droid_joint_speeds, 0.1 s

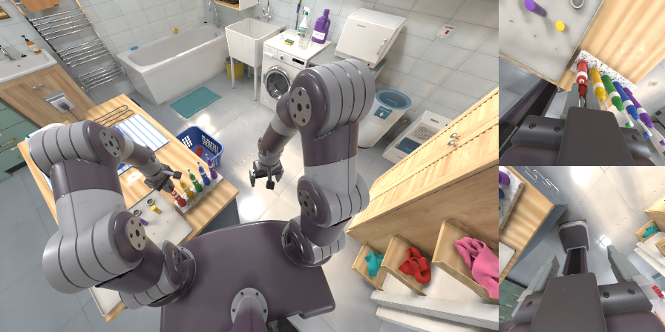R joints -10 15 8 137 0 20 10, 319 -146 271, 0 0 -100, 0 -100 0, 94. L joints 12 12 47 93 0 29 47, 398 258 215, -1 0 -100, 85 -52 -1, 15. Torso joints 887. Base. Camera 12 -15 889, 53 -11 -84, -21 -98 0

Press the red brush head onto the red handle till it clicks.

[0.01, 0.01, 0.00, -0.01, 0.00, 0.00, -0.01, 0.00, -0.01, 0.01, 0.00, -0.01, 0.00, 0.01, 0.01, 1.00, 0.000, 0.000, 0.000, 0.00]
